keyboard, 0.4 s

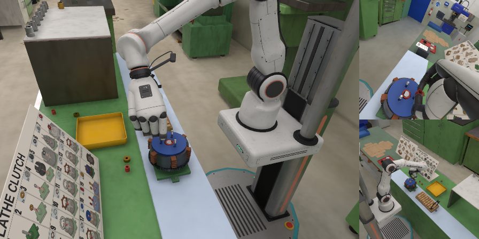R -42 524 635, 14 99 6, 23 2 -97, 2, tips 24 49 154, 26 81 156, 9 64 89, -14 60 80, -31 59 72. Base. Camera 1498, 2 59 81, 100 -4 0

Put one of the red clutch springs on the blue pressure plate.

> a1 f7 s1 x2 ring 0 1 -1
